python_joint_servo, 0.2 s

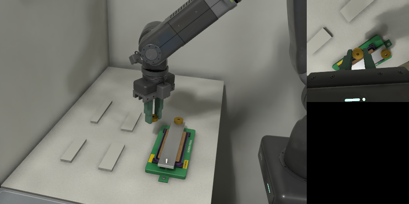R joints -1 33 99 0 47 -141, 488 -59 81, 0 -1 -100, -62 -79 0, 25. Torso joints 467. Camera 401 703 566, 10 -86 -50, -99 -13 3
arm.servo_j([-0.018, 0.581, 1.733, -0.008, 0.827, -2.453])
arm.gripper.move(0.025)
torso.move(0.467)

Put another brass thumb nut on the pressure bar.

arm.servo_j([-0.141, 0.541, 1.803, -0.003, 0.796, -2.631])
arm.gripper.move(0.010)
